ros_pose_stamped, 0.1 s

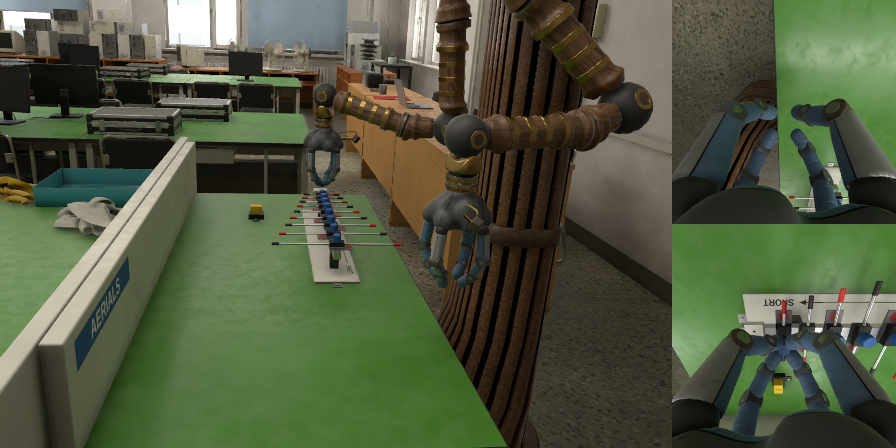R 420 -350 140, 0 0 -100, 61 79 0, 12, tips 0 -16 176, 16 0 176, 0 16 176, -16 0 176. L 120 474 164, 0 0 -100, 61 79 0, 36, tips 0 28 179, 28 0 179, 0 -28 179, -28 0 179. Base. Camera 339 1572 624, 1 -95 -31, -100 -3 4
right_pose: {position: {x: 0.4201, y: -0.3497, z: 0.1397}, orientation: {x: -0.320, y: -0.947, z: 0.000, w: 0.000}}
right_gripper: {position: 0.0122}
right_thumb: {thumb_x: 0.0000, thumb_y: -0.0156, thumb_z: 0.1763}
right_index: {index_x: 0.0158, index_y: -0.0002, index_z: 0.1763}
right_middle: {middle_x: 0.0004, middle_y: 0.0162, middle_z: 0.1762}
right_ring: {ring_x: -0.0160, ring_y: 0.0000, ring_z: 0.1761}
left_pose: {position: {x: 0.1198, y: 0.4739, z: 0.1637}, orientation: {x: 0.321, y: 0.947, z: -0.001, w: 0.001}}
left_gripper: {position: 0.0359}
left_thumb: {thumb_x: 0.0000, thumb_y: 0.0280, thumb_z: 0.1789}
left_index: {index_x: 0.0276, index_y: 0.0004, index_z: 0.1786}
left_middle: {middle_x: -0.0003, middle_y: -0.0276, middle_z: 0.1786}
left_ring: {ring_x: -0.0285, ring_y: 0.0000, ring_z: 0.1787}
base: {forward: 0.0000, left: 0.0000, turn_left: 0.000}

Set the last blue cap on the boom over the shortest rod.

right_pose: {position: {x: 0.4208, y: -0.3485, z: 0.1394}, orientation: {x: -0.320, y: -0.947, z: 0.000, w: 0.000}}
right_gripper: {position: 0.0000}
right_thumb: {thumb_x: 0.0000, thumb_y: 0.0208, thumb_z: 0.1466}
right_index: {index_x: -0.0338, index_y: -0.0003, index_z: 0.1285}
right_middle: {middle_x: 0.0003, middle_y: -0.0334, middle_z: 0.1292}
right_ring: {ring_x: 0.0334, ring_y: -0.0001, ring_z: 0.1293}
left_pose: {position: {x: 0.1196, y: 0.4738, z: 0.1638}, orientation: {x: 0.321, y: 0.947, z: -0.001, w: 0.001}}
left_thumb: {thumb_x: 0.0000, thumb_y: 0.0274, thumb_z: 0.1782}
left_index: {index_x: 0.0272, index_y: 0.0004, index_z: 0.1782}
left_middle: {middle_x: -0.0003, middle_y: -0.0275, middle_z: 0.1782}
left_ring: {ring_x: -0.0277, ring_y: 0.0000, ring_z: 0.1788}
